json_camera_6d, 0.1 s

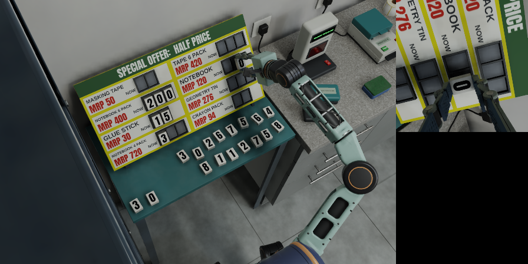R 161 -245 1436, -40 -26 88, -31 -86 -40, 41. Base. Camera 1334, 2 -48 -87
{"arm": {"position": [0.161, -0.245, 1.436], "rotation": [-0.863, 0.434, -0.259, -0.314, -0.862, -0.398], "gripper": 0.041}, "base": [0.000, 0.000, 0.000]}

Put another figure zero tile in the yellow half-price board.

{"arm": {"position": [0.160, -0.244, 1.436], "rotation": [-0.864, 0.434, -0.256, -0.314, -0.862, -0.398], "gripper": 0.032}, "base": [0.000, 0.000, 0.000]}
